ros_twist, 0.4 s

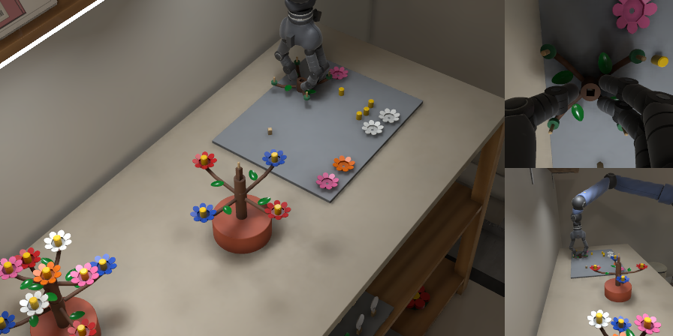R 826 -419 49, -2 1 -100, -96 28 2, 24, tips 0 -24 176, 15 22 178, -15 22 178. Base. Camera 306 1153 1390, 27 -65 -71, -93 -36 -3

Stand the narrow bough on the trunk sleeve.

twist: {linear: {x: 0.001, y: 0.000, z: -0.003}, angular: {x: 0.00, y: 0.00, z: 0.00}}
gripper: {position: 0.019}
thumb: {thumb_x: 0.000, thumb_y: 0.009, thumb_z: 0.000}
index: {index_x: 0.000, index_y: -0.011, index_z: 0.000}
middle: {middle_x: 0.000, middle_y: -0.011, middle_z: 0.000}
cmd_vel: {linear: {x: 0.000, y: 0.000}, angular: {z: 0.000}}
